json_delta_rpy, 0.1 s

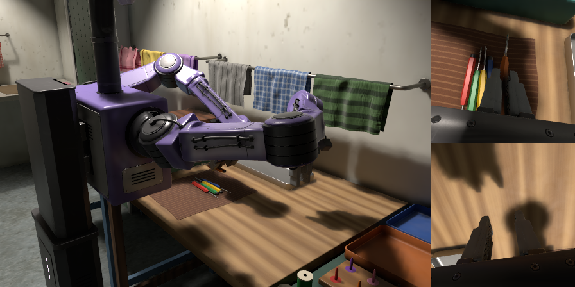R 449 -325 102, 0 0 -100, -100 1 0, 34. L 375 -32 76, 7 68 -73, 100 -7 4, 12. Base. Camera -330 -939 536, 58 75 -32, 79 -62 -1

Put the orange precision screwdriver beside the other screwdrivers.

{"left": {"position": {"x": -9.0, "y": -3.7, "z": -5.7}, "rotation": {"roll": -0.2, "pitch": 0.1, "yaw": 0.9}, "grip": 0.10}}
